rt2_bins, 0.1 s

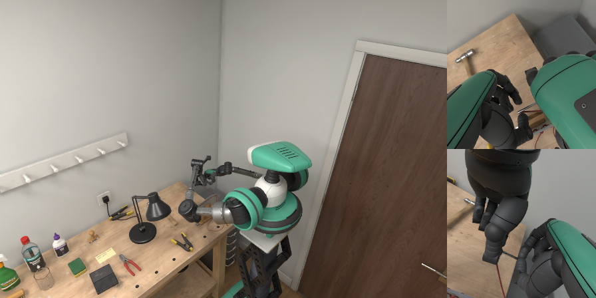R 498 -30 244, 17 18 -97, 98 -1 17, 0, tips 18 38 106, 19 51 108, 7 45 63, -10 43 56, -22 41 51. L 492 10 242, -42 -20 -88, -90 3 43, 7, tips 17 -32 106, 18 -63 108, 7 -43 74, -10 -40 66, -22 -39 60. Base. Camera -566 968 1406, 58 -62 -52, -72 -70 3

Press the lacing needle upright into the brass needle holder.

0 128 128 128 128 128 128 255 128 128 128 128 128 128 128 128 128 128 128 128 128 128 128 128 128 128 128 128 128 238 128 128 128 128 128 128 128 128 128 128 128 128 128 128 128 128 128 128
